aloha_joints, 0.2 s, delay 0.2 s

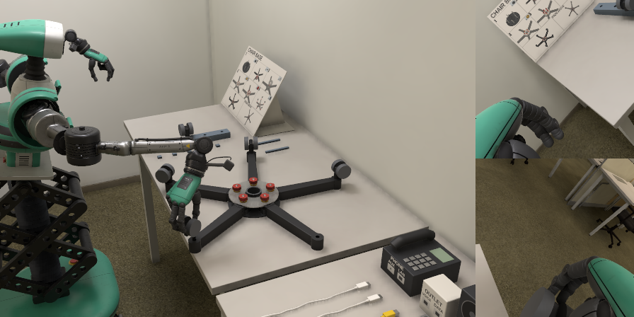R joints 120 76 -113 64 67 -112 129, 403 -671 101, -1 -2 -100, -83 -55 2, 41, tips 15 19 124, 23 76 125, 6 75 125, -10 42 56, -22 41 51. L joints 121 122 -86 124 100 -74 -12, 354 462 183, 0 1 -100, -97 25 0, 38, tips 15 -20 124, 24 -74 126, 6 -73 126, -10 -40 66, -22 -39 60. Torso joints 167. Base. Camera 95 -1895 954, 31 83 -46, 93 -37 -3
[2.103, 2.134, -1.499, 2.169, 1.750, -1.300, -0.212, 0.40, 0.015, -0.020, 0.124, 0.024, -0.074, 0.126, 0.006, -0.073, 0.126, -0.010, -0.040, 0.066, -0.022, -0.039, 0.060, 2.089, 1.324, -1.967, 1.124, 1.177, -1.946, 2.260, 0.43, 0.015, 0.019, 0.124, 0.023, 0.076, 0.125, 0.006, 0.075, 0.125, -0.010, 0.042, 0.056, -0.022, 0.041, 0.051, 0.167, 0.000, 0.000, 0.000]

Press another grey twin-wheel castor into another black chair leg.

[2.103, 2.134, -1.500, 2.169, 1.750, -1.300, -0.212, 0.40, 0.016, -0.020, 0.124, 0.024, -0.073, 0.126, 0.006, -0.073, 0.126, -0.010, -0.040, 0.066, -0.021, -0.039, 0.060, 2.064, 1.325, -1.966, 1.125, 1.190, -1.923, 2.272, 0.27, 0.016, 0.039, 0.120, 0.023, 0.066, 0.124, 0.006, 0.064, 0.122, -0.011, 0.042, 0.056, -0.022, 0.041, 0.051, 0.167, 0.000, 0.000, 0.000]
